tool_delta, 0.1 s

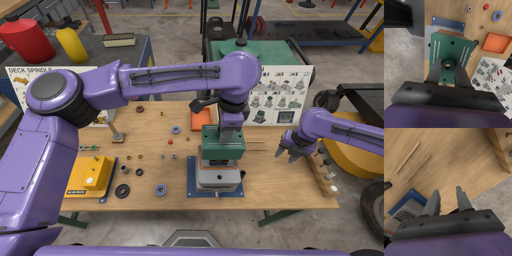R 355 584 299, 0 100 0, 87 0 -49, 40. L 94 413 287, 0 100 0, 0 0 100, 33. Base. Camera 716, 0 80 60, 100 0 0

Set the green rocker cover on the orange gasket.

R500500500 L500501507500500500468 B500500500
